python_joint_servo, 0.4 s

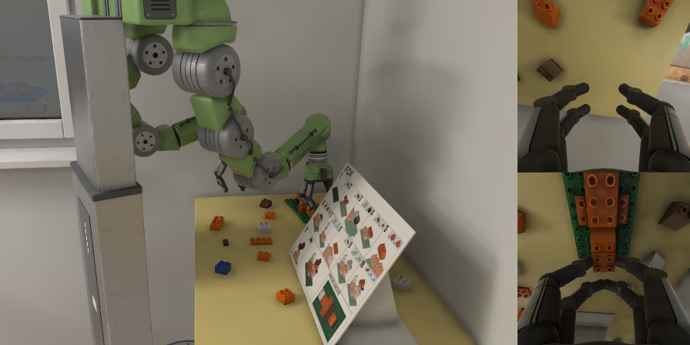R joints -22 21 10 77 115 146 155, 520 -54 50, -2 -13 -99, 97 -24 1, 25, tips 19 -20 145, 18 21 146, -18 5 140, -18 -5 140. L joints -1 -54 75 84 49 -134 36, 342 193 75, 0 0 -100, -97 25 0, 42, tips 19 29 147, 18 -29 147, -18 -29 147, -18 28 146. Torso joints 687. Base. Camera -354 -1172 654, 48 82 -33, 87 -50 1
right.servo_j([-0.378, 0.366, 0.176, 1.336, 2.001, 2.542, 2.703])
right.gripper.move(0.025)
right.move_thumb(0.019, -0.020, 0.145)
right.move_index(0.018, 0.021, 0.146)
right.move_middle(-0.018, 0.005, 0.140)
right.move_ring(-0.018, -0.005, 0.140)
left.servo_j([-0.020, -0.937, 1.303, 1.472, 0.860, -2.334, 0.632])
left.gripper.move(0.042)
left.move_thumb(0.019, 0.029, 0.147)
left.move_index(0.018, -0.029, 0.147)
left.move_middle(-0.018, -0.029, 0.147)
left.move_ring(-0.018, 0.028, 0.146)
torso.move(0.687)
base.move(0.000, 0.000, 0.000)

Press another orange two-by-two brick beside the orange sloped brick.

right.servo_j([-0.378, 0.378, 0.145, 1.326, 2.041, 2.490, 2.746])
right.gripper.move(0.009)
right.move_thumb(0.019, 0.011, 0.131)
right.move_index(0.018, -0.022, 0.121)
right.move_middle(-0.018, -0.018, 0.126)
right.move_ring(-0.018, 0.018, 0.126)
left.servo_j([-0.019, -0.932, 1.305, 1.465, 0.862, -2.337, 0.633])
